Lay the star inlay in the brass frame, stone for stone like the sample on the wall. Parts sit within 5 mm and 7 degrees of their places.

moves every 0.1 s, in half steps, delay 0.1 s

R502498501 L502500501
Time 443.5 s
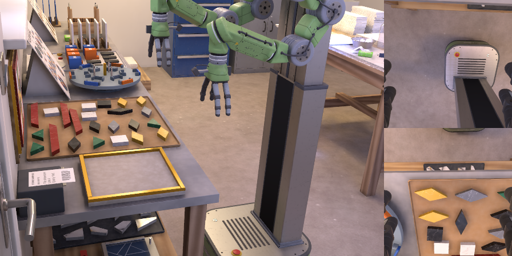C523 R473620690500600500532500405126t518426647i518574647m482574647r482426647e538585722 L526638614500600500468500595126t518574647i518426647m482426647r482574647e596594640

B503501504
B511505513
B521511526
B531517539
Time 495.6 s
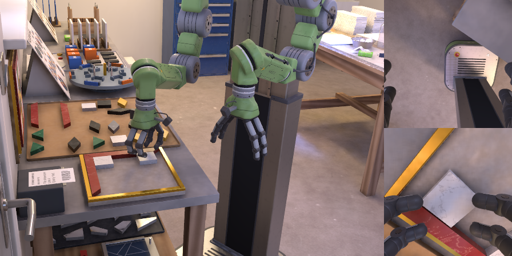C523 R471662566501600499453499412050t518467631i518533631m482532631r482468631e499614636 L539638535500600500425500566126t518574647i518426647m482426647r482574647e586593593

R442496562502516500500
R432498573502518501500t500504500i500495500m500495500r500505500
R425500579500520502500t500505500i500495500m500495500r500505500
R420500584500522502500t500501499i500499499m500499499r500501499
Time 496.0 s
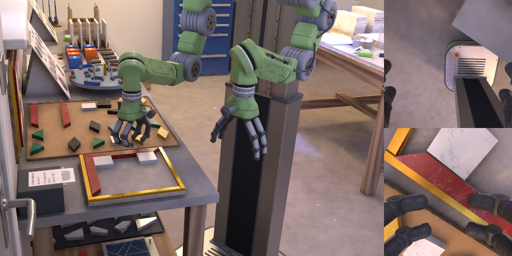C523 R458661579501600499443500418039t518473631i518527631m482527631r482473631e499614641 L539638535500600500425500566126t518574647i518426647m482426647r482574647e586593593

R420500584502522501500t500503499i500496499m500496498r500504498
R420500584502520501500t500499500i500498500m500498500r500501500
R420500582502520501500i500498500m500498500r500502500
R420498582502522501500t500503499i500494498m500493498r500507498
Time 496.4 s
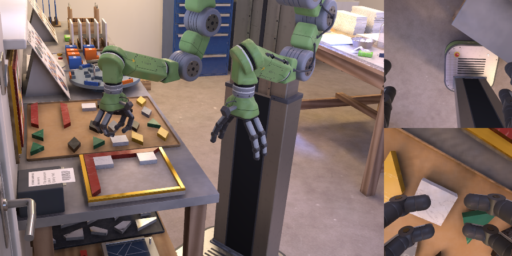C523 R441661597501600499431500428033t518475630i518524630m482523630r482477630e499614645 L539638535500600500425500566126t518574647i518426647m482426647r482574647e586593593

R420498584500522502500t500501500i500499500m500499500r500501500
R420500584500520502500t500504499i500495499m500495499r500505499
R420500582502520501500t500500501i500502502m500504502r500496502
R420498582502520501500m500503501r500497501
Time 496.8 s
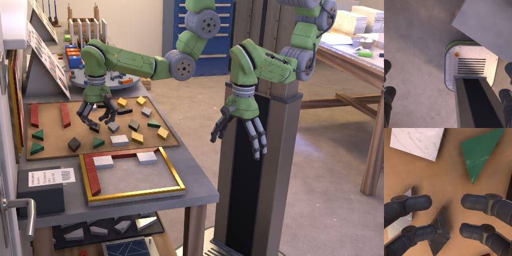C523 R424661615501600499421500439027t518477630i518520629m482520629r482480629e494613644 L539638535500600500425500566126t518574647i518426647m482426647r482574647e586593593

R420498584502522501500i500503501
R420498584502522501500
R420498582502520501500
R420498582500520502500
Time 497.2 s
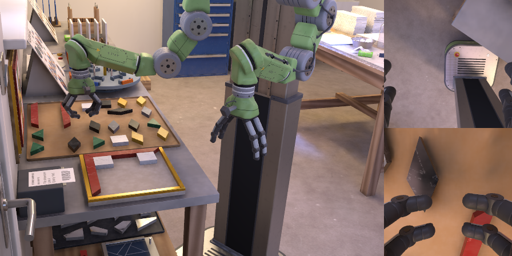C523 R406661632501600499412501452030t518477631i518523631m482523631r482477631e483612645 L539638535500600500425500566126t518574647i518426647m482426647r482574647e586593593

R424502581500520502500
R432508571503518503500
R445514558503516503500
R463514540500510502500
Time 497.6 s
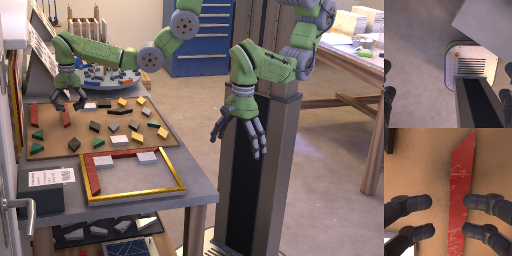C523 R391663649500600500406500465031t518477631i518523631m482523631r482477631e469608648 L539638535500600500425500566126t518574647i518426647m482426647r482574647e586593593

R479512524500506502500
R490506511
hold
hold
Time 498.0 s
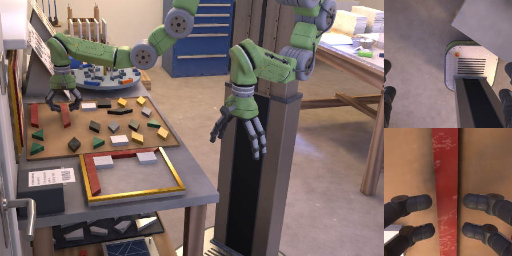C523 R386665653500600500405500469031t518477631i518523631m482523631r482477631e463606650 L539638535500600500425500566126t518574647i518426647m482426647r482574647e586593593

hold
hold
hold
R503496497
hold
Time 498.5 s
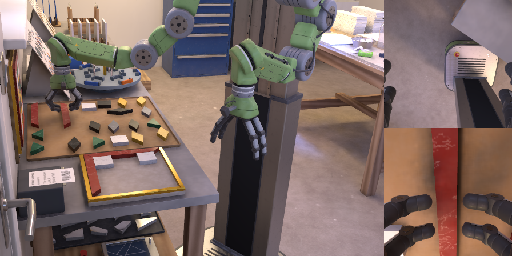C523 R386665653500600500405500469031t518477631i518523631m482523631r482477631e463606650 L539638535500600500425500566126t518574647i518426647m482426647r482574647e586593593

hold
hold
R504506501
R504514501
R504516501
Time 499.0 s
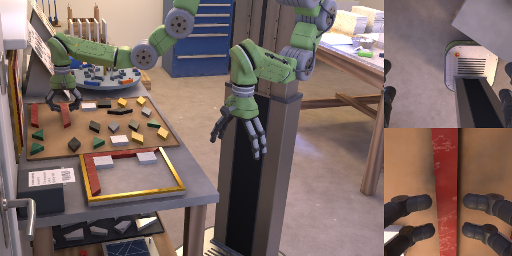C523 R386666653500600500405500469031t518477631i518523631m482523631r482477631e464606650 L539638535500600500425500566126t518574647i518426647m482426647r482574647e586593593

R502514500
R504510499
hold
hold
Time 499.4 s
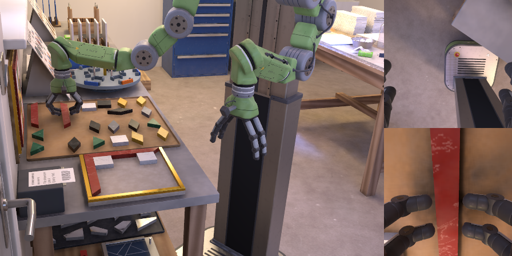C523 R387669653500600500405500469031t518477631i518523631m482523631r482477631e464607650 L539638535500600500425500566126t518574647i518426647m482426647r482574647e586593593

R502498501t500505500i500497500m500497500r500503500
Rt500507500i500495500m500495500r500505500
Rm500495500
Ri500495500m500495500r500505500
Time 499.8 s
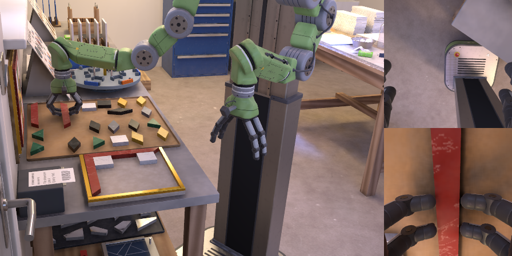C523 R387669653500600500405500469023t518481631i518520631m482520631r482480631e464607650 L539638535500600500425500566126t518574647i518426647m482426647r482574647e586593593

Rt500497500i500495500m500495500r500505500
Ri500501500m500501500r500505500
Rt500500499i500497499m500497499r500503499
Rt500503498i500495497m500495497r500506497
